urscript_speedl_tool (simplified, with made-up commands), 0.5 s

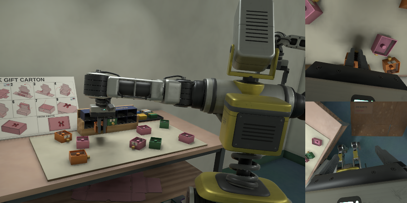R 561 148 1147, 0 100 0, 100 0 -7, 110. L -202 420 1094, 0 100 0, -94 0 -34, 12. Base. Camera 490, 2 23 97, 100 -9 0

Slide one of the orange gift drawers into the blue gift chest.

right: speedl(in_tool([0.000, 0.000, 0.000, 0.00, 0.00, 0.00]), a=5)
right: rq_move(0)
left: speedl(in_tool([-0.016, 0.035, 0.000, 0.00, 0.00, -0.39]), a=5)
left: rq_move(255)
set_base([0.000, 0.000, 0.000])
